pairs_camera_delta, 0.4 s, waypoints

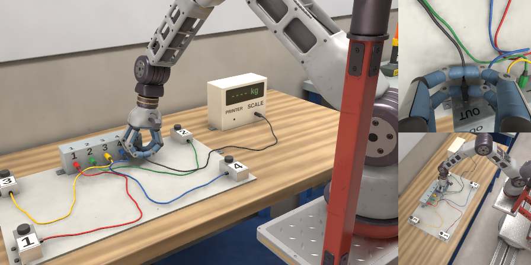R -171 68 1085, -17 95 27, -85 -1 -52, 0, tips 18 -7 129, 18 5 129, -18 11 128, -18 -12 129. Camera 1398, -3 -92 -40

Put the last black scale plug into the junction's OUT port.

position x=-5 y=-4 z=+8 grip=+1 thumb thumb_x=+0 thumb_y=+18 thumb_z=-14 index index_x=+0 index_y=-28 index_z=-25 middle middle_x=+0 middle_y=-26 middle_z=-20 ring ring_x=+0 ring_y=+28 ring_z=-21
